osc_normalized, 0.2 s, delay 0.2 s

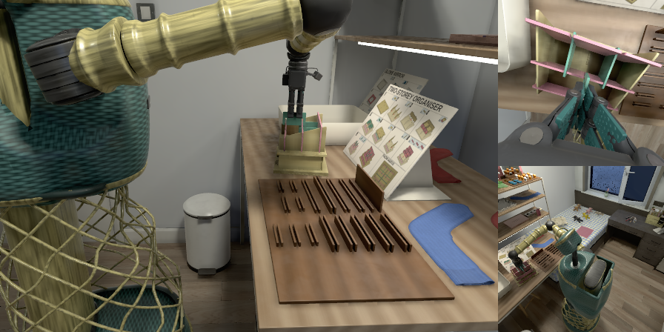R 674 140 181, 0 0 -100, -29 -96 0, 3. Base. Camera 299 -1028 460, 17 91 -37, 98 -18 1

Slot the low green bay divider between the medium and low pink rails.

[0.000, 0.003, -0.101, 0.000, 0.000, 0.000, 1.00, 0.000, 0.000, 0.000]
